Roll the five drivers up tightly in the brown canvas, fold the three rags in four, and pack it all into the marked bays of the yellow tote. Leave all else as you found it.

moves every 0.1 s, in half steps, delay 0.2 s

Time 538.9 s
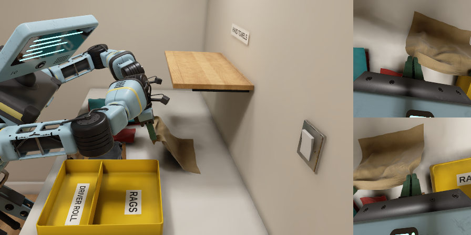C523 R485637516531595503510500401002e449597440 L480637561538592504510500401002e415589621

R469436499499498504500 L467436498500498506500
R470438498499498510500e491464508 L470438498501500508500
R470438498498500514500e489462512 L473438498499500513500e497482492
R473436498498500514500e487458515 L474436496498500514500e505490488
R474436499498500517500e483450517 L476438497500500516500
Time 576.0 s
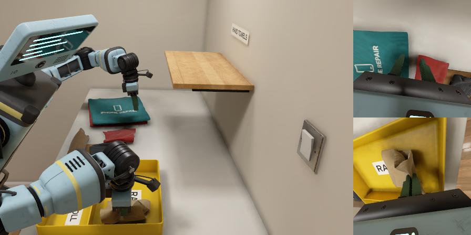C523 R470657432498597525509525404003e410612372 L461640595517598502511500401040e392597642

R500504497
hold
hold
hold
R500502497501502498510
R504502493503502500515
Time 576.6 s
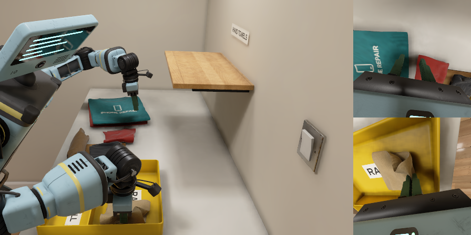C523 R471660430497598519510519402003e411612373 L461640595517598502511501401040e392597642

R506492484498500499500e500490500
R510478477491500498500
R509462484489500498500
R508454494490500499500
R506456500490500499500
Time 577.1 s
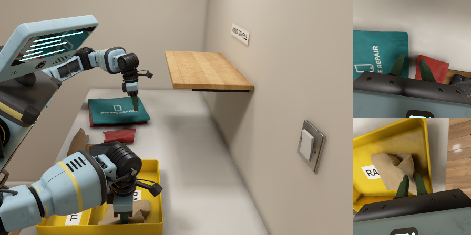C523 R472657426499599516509516402018e410611372 L461640595517598502511501401040e392598642

R502466501493500499500
R499482502
hold
hold
R500500500499500502500
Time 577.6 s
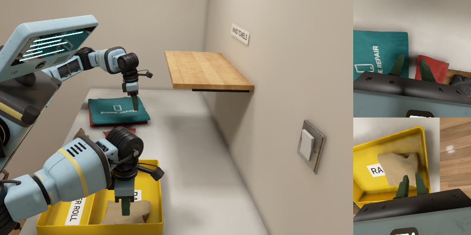C523 R473648426500599511510511401018e413608374 L461640595517598502511500401040e392598642

hold
hold
R495486514498500499500
R491472532496498499504
R485468553493498499500
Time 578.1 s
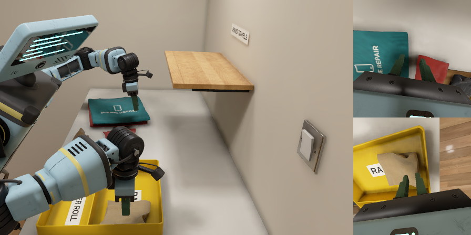C523 R473648426499600510509510401018e413608374 L461640595517598502511501401040e392598642

R480474568492500501500e534478525
R475486577
R473494583497500500504
R471500584
R472500587499500502500
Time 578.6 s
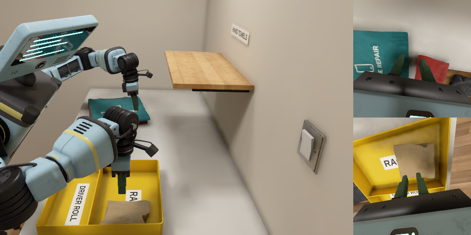C523 R467642443500600505510505401026e420604380 L461640595517598502511501401040e392598642

R470500588499500502500e546486548
R470500591497498500505e546482554
R469500590e544484560
R468500591e544486565
R469500593499500502500
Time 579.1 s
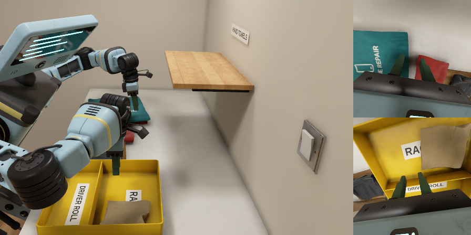C523 R459642467500600502511502401031e432601392 L461640595517598502511501401040e392597642

R470500591497500500504
R472500590
R470500591e531484583
R470500591498500499500
R472500593497500500500
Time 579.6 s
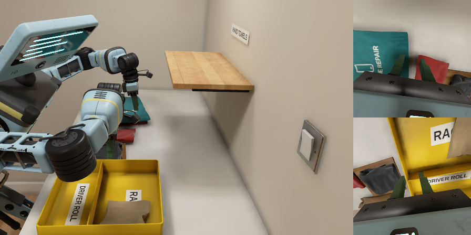C523 R450642492500600501511501401035e443598413 L461640595517598502511501401040e392597642

R472504595497500500500
R471508597497500500504e512492598
R472512595e505494600
R475514592497500500500e499496595
R477520581
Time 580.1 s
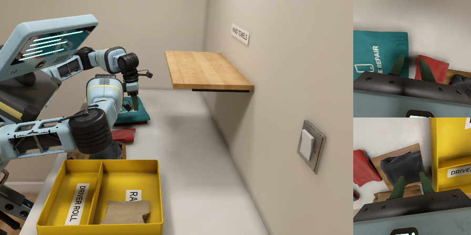C523 R442643517500600498511498401039e448594439 L461640595517598502511501401040e392597642

R482526569498500499500
R488536548
R493540529
R498526511
hold
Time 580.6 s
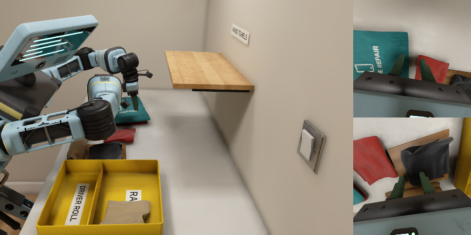C523 R437650535500600496511496401039e447596461 L461640595517598502511501401040e392598642

hold
hold
R502506501
R502514504500502500500
R502522504
R502526504
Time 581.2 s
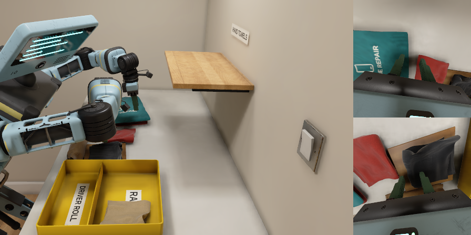C523 R437653536501600496511496401039e447599462 L461640595517598502511500401040e392598642

R502528501e500510506
R500528500e500506503
R500524500500500500500
R500518500
hold
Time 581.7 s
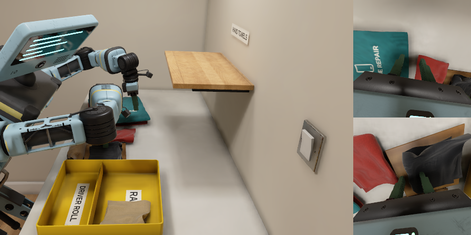C523 R437660537501600496510496401039e447601463 L461640595517598502511500401040e392597642

hold
hold
hold
R500502500
R498504499
R498506499
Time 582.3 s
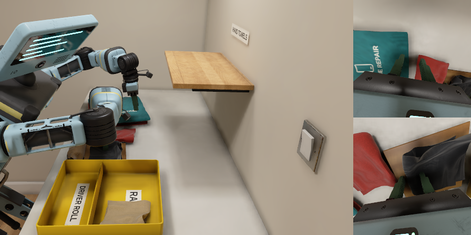C523 R437662537500600496510496401039e448603463 L461640595517598502511500401040e392597642

R500506500
R500506500
hold
hold
hold
